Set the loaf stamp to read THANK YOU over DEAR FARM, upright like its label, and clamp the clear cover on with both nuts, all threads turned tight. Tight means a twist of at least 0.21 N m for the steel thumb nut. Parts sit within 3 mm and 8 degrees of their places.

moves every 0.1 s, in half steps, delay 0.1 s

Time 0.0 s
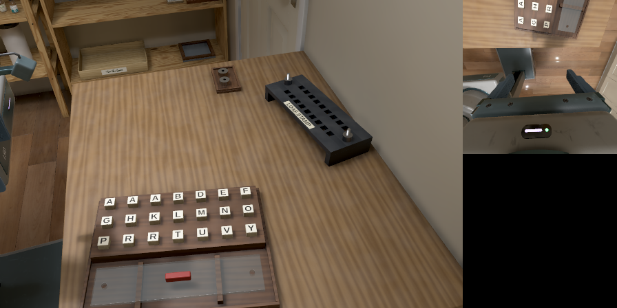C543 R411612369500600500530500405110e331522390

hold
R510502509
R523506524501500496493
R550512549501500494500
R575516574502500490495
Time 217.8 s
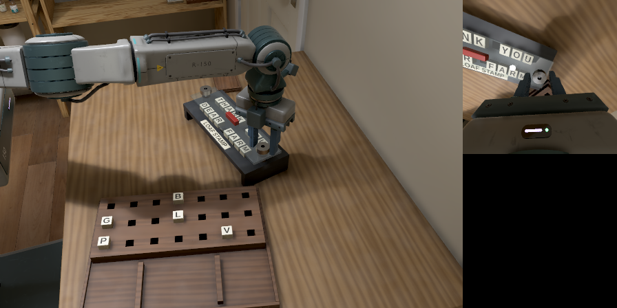C543 R516654422500600500592500461038e430590403

R500500500500388500500
R500500500500388500500
R500500500500388500500
R500500500500388500500
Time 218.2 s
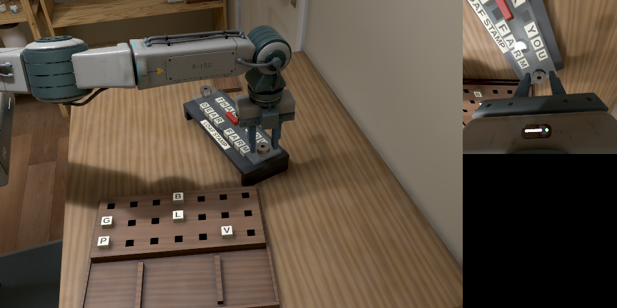C543 R516654422500600500593500538038e430592403

R500500500500388500500e500498500
R500500500500388500500e499490504
R500498500500388500500
R500498500500410500500
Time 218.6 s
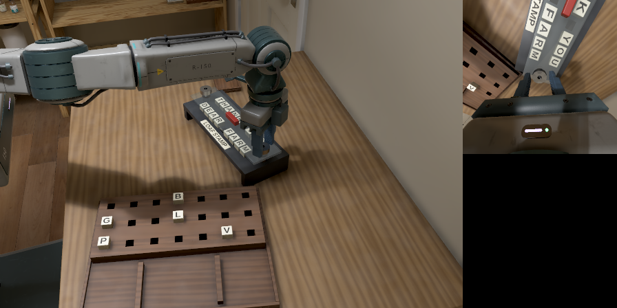C543 R516654422500600500539500592038e430591403

R500500500500452500500
hold
hold
hold
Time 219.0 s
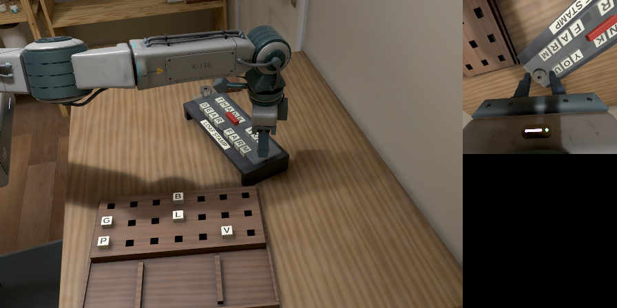C543 R516654422500600500509500600038e430591403

R498502500
R498506500500500500480
hold
hold
hold
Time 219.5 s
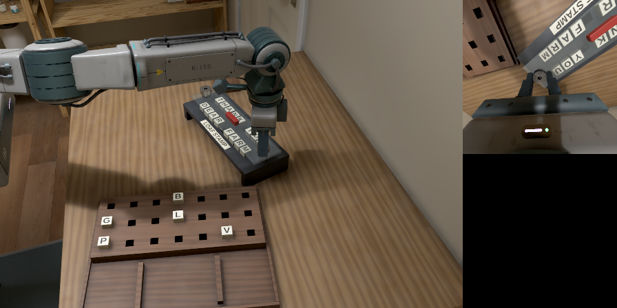C543 R515655422500600499509501600027e430592402

R500502500500508500500
R500502500500546500500
R500502500500588500500
R500502500500614500500
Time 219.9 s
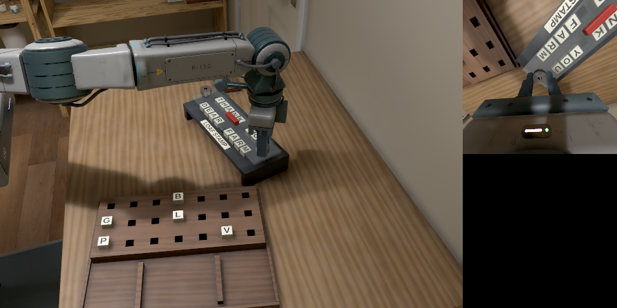C543 R515655422500600499529501596027e430591402

R500502500500620500500
R500502500500620500500
R500502500500620500500
R500502502500620500500
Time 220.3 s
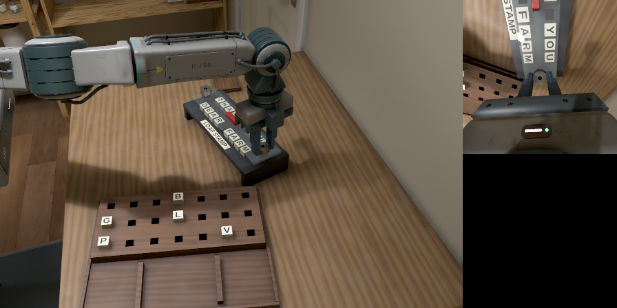C543 R515655421500600500590501544027e430590403

R501502502500620500500
R501502502500620500500
R501502502500618500500
R502502500498618500500
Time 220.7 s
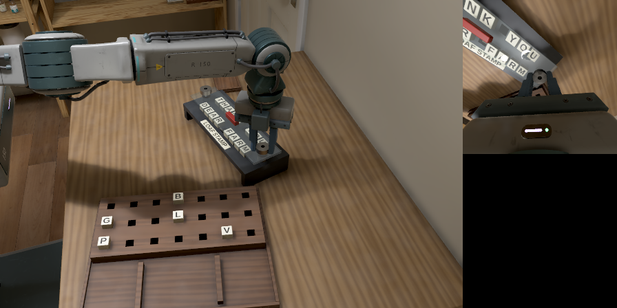C543 R515655421499600500588501453027e430589404

R502502500498618500500
R502502500498620500500e498484510
R502502500499620498500
R502502500498620500500
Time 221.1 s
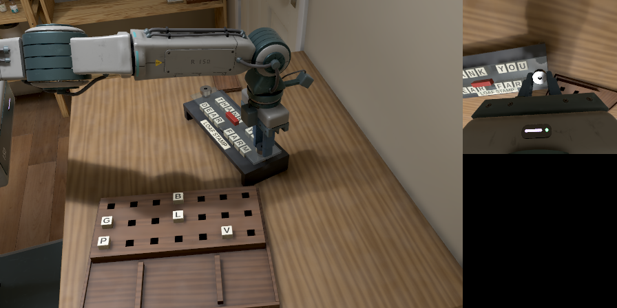C543 R515655422499600500535500406027e430587405

R502502500498618500500
R502502500498618500500
R502502500498618500500
R502502500498620500500
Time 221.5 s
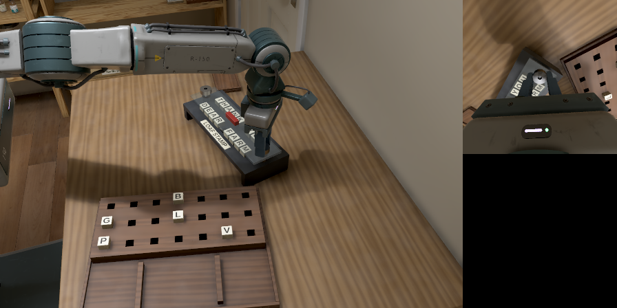C543 R515655422500600500446500416027e430585407

R502502500498620500500
R502502500498620500500
R502502500498612500500
R502502500498574500500e500502500
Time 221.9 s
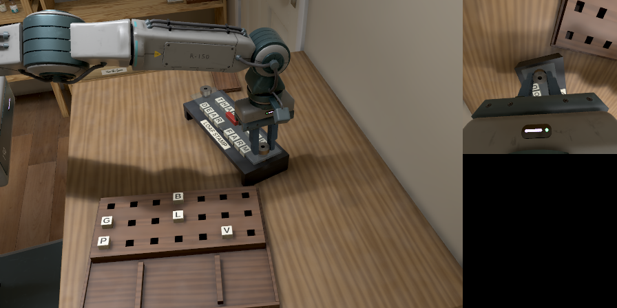C543 R515655422500600500402500481027e430583408

hold
hold
hold
R502500500502504500512
hold
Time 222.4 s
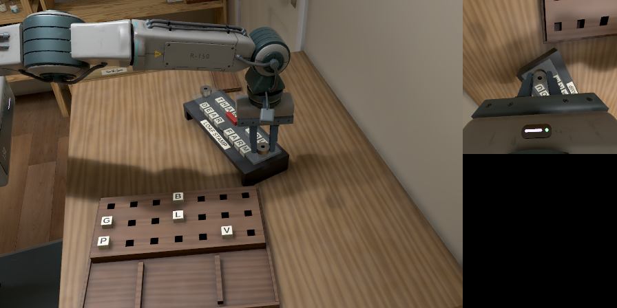C543 R515655422500600499400500494028e430584408

R500500500500502500500
hold
R500488500
R500472500
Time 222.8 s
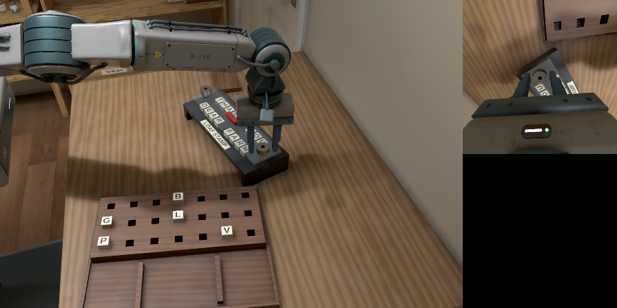C543 R515655422500600500400500496040e430584408

R491464518507512496506
R472470549519536488500
R456482571533562481507
R451488581545580476500
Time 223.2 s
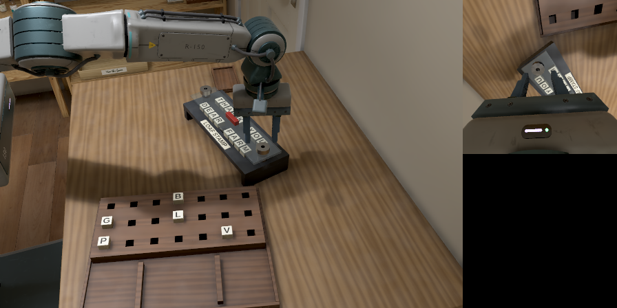C543 R514650426503600505400503506046e426577404

R455490584550590471506e425406445
R457490582553594470500e428396482
R459490574549586475503e442396525
R465494559540568481500e461404569
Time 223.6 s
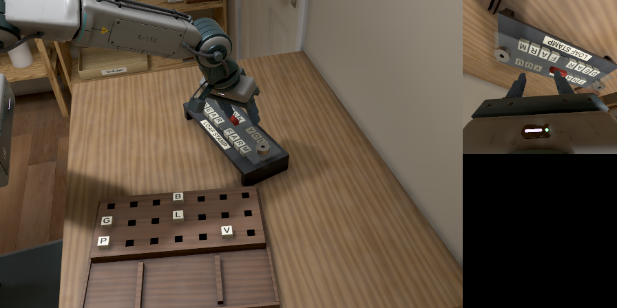C543 R503647444536589527428508569061e410553396

R481494535526546486500e477430577
R492496515512522493500e489464547
R500498500
hold
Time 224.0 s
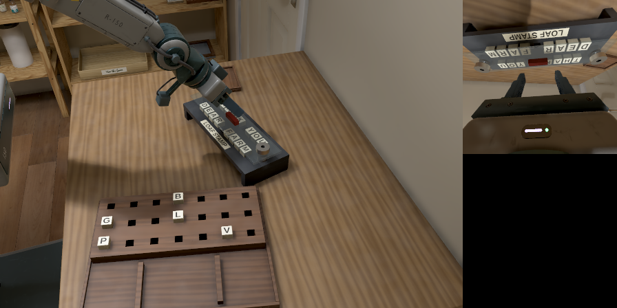C543 R500646451551581529450500587061e407544406

R502500500500500500500
R500498502
hold
R500500500
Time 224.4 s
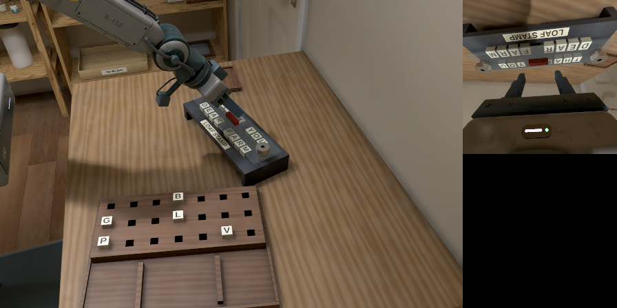C543 R500646450551581529450500587061e407543406

R500508502
R501516502
R502530500
R504538501
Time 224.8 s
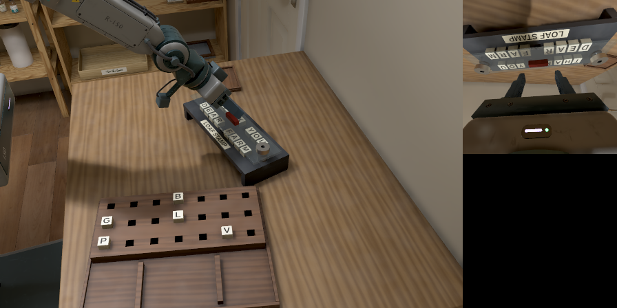C543 R500648450551581529450500587061e408544406

R502536500
R500524502
hold
R498504500
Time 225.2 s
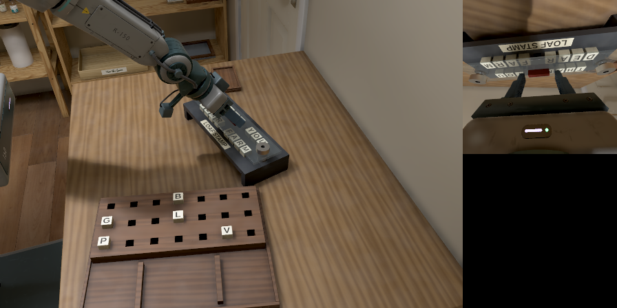C543 R500654451551581529450500587061e411547407

hold
R500500500500500500468
hold
hold
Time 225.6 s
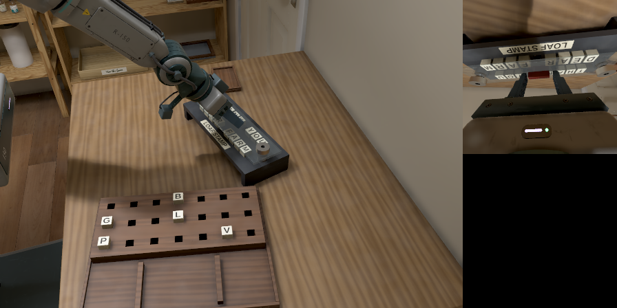C543 R500655450551581529450500587043e411547407

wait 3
R505496503
R515492506
R538492513
R561492521500502498500
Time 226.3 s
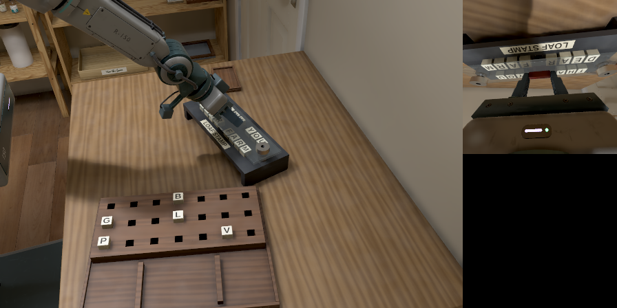C543 R501655450550582529450500587043e411548408

R576492525502504499500
R579492523
R585492523503504497500
R584492521503504497500
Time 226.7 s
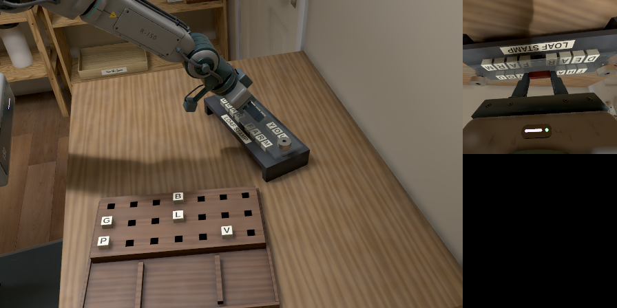C543 R515655455550582527452500588043e418554412

R583492522503504497500
R583492524501504496500
R583492524501506494500
R583492524501506494500
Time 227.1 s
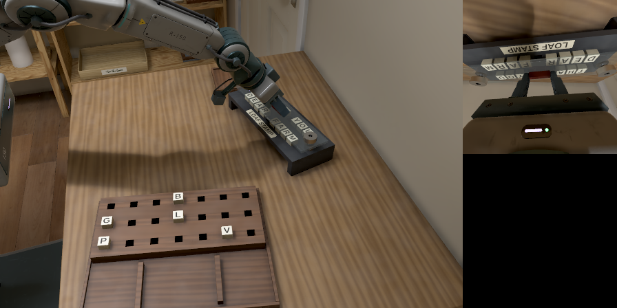C543 R532655460551582526455500589043e427568419

R579492521501506494500
R571494520e529572534
R554496515e519562521
R535500509e515544514
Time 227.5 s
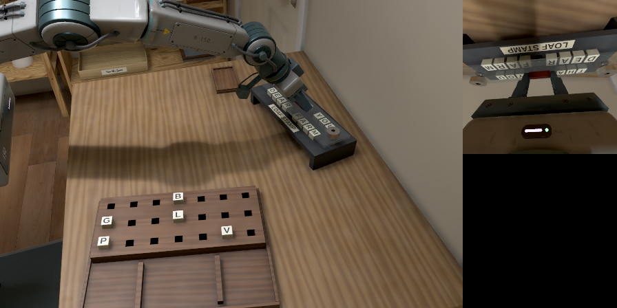C543 R543655464551582525457500590043e432579425

R520500503501502496500e506522508
Re502510500
hold
hold
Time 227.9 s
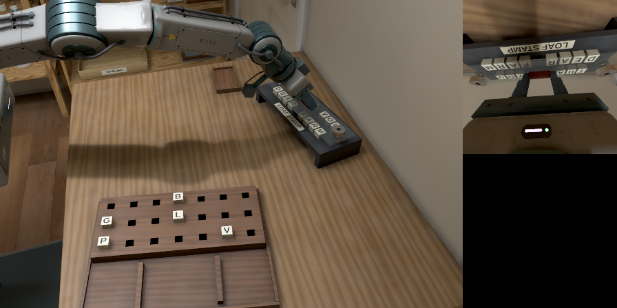C543 R546655465552582525458500591043e433585427

R508500500500500498508
hold
R506498499
R500488498
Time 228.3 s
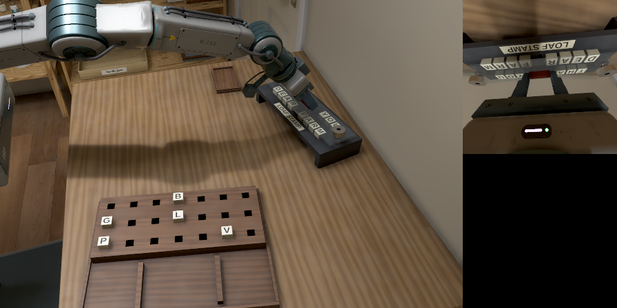C543 R546655465552582525457500590044e433585426

R493470496500502498510
R477438494500502498504e478430488
R455420491500500498522e465398485
R437414489e450382477
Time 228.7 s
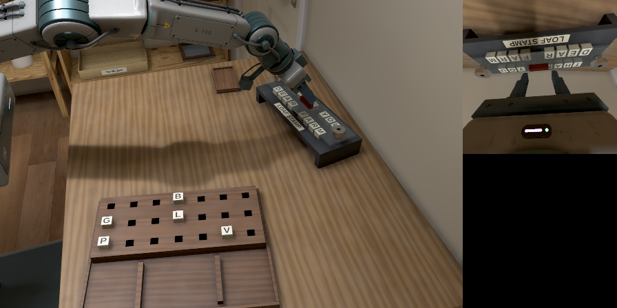C543 R543647464553581525458500591053e431578425

R421418485501498502533e441386471
R417424486501498502500e434394474
R421432487500498502509e434406482
R440450493500500500500
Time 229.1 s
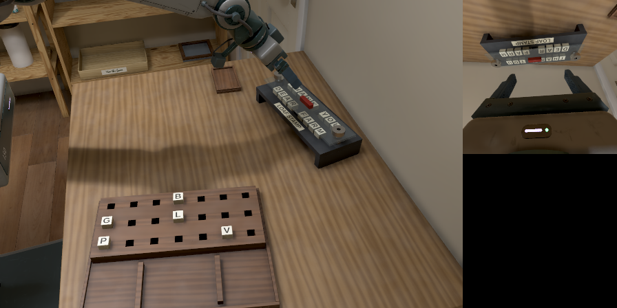C543 R528630461553581526457500590110e420555420

R462468495
R482486498
R494496499500500502500
hold
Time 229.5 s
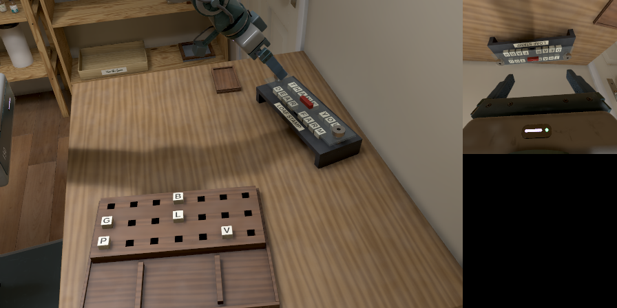C543 R521624460553581526457500590110e412545418

hold
hold
hold
hold
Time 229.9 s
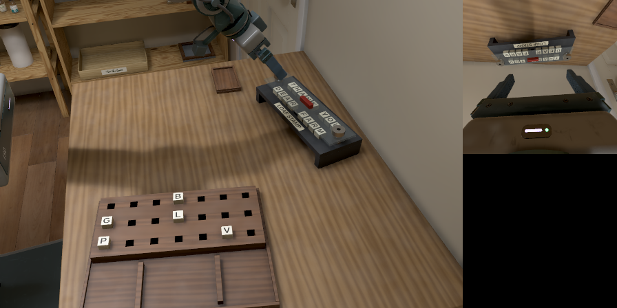C543 R521625460553581525457500590110e412545419

hold
hold
hold
hold
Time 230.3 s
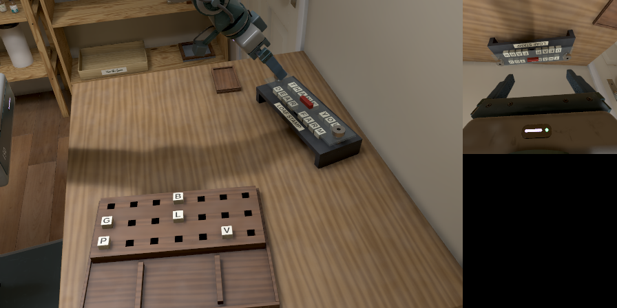C543 R521625460553581525457500590110e412545419

hold
hold
hold
hold
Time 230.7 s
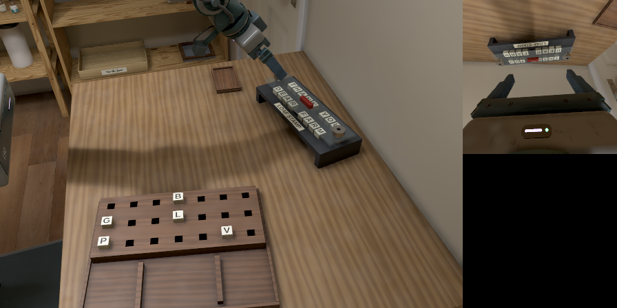C543 R521625460553581525457500590110e412545419

done
